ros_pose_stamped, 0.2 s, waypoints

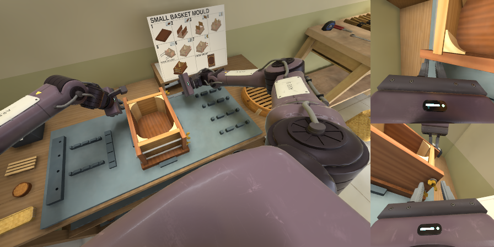R 606 -282 128, 34 91 -25, 77 -11 63, 43. L 652 -48 131, 43 -35 -83, -85 16 -50, 16. Base. Head -35 56. Camera 115 -43 638, 46 -32 -83, -57 -82 0
right_pose: {position: {x: 0.6055, y: -0.2817, z: 0.1284}, orientation: {x: -0.454, y: -0.649, z: -0.591, w: 0.152}}
right_gripper: {position: 0.0431}
left_pose: {position: {x: 0.6518, y: -0.0480, z: 0.1313}, orientation: {x: -0.585, y: 0.758, z: -0.281, w: 0.066}}
left_gripper: {position: 0.0161}
base: {forward: 0.0000, left: 0.0000, turn_left: 0.000}
head: {pan: -0.608, tilt: 0.975}

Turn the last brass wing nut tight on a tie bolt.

right_pose: {position: {x: 0.6056, y: -0.2819, z: 0.1283}, orientation: {x: -0.456, y: -0.647, z: -0.591, w: 0.154}}
right_gripper: {position: 0.0227}
left_pose: {position: {x: 0.6518, y: -0.0480, z: 0.1314}, orientation: {x: -0.585, y: 0.758, z: -0.281, w: 0.066}}
left_gripper: {position: 0.0000}
head: {pan: -0.605, tilt: 0.975}
